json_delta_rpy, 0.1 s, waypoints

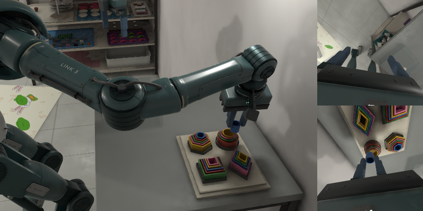R 462 -574 100, 14 21 -97, -83 56 0, 26. L 466 -5 188, 0 0 -100, 0 -100 0, 110. Base. Camera -113 -929 612, 53 62 -58, 76 -65 0

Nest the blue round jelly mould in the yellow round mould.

{"right": {"position": {"x": -3.0, "y": 6.2, "z": -2.3}, "rotation": {"roll": 0.3, "pitch": 0.0, "yaw": 4.2}, "grip": 0.20}, "left": {"position": {"x": 0.1, "y": -0.1, "z": -0.1}}}
